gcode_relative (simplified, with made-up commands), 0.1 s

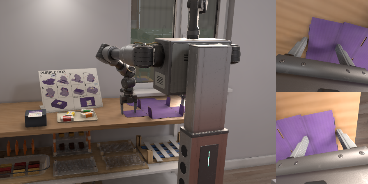R 533 -288 16, 7 5 -100, -3 -100 -5, 80. L 545 165 15, 7 -6 -100, -3 -100 5, 80. Base. Camera -1327 832 647, 90 -35 -24, -36 -93 3

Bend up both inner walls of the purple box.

T1 G91 G1 X0.2 Y3.0 Z-0.1
T2 G91 G1 X-0.7 Y-3.5 Z0.0 A0.0 B0.0 C0.0 S80.2
